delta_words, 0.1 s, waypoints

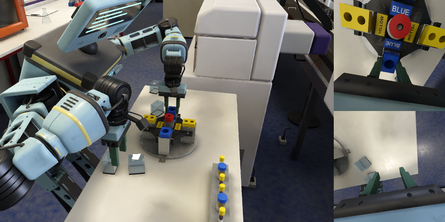R -133 531 627, 0 100 1, -19 1 -98, 55. L 31 621 1038, 0 100 -1, -98 0 19, 36. Base. Camera 727, 1 52 86, 100 -1 0

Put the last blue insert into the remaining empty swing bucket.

R right 0 ccw 1 L right 0 tipaway 1 ccw 1 open 12 B500500500
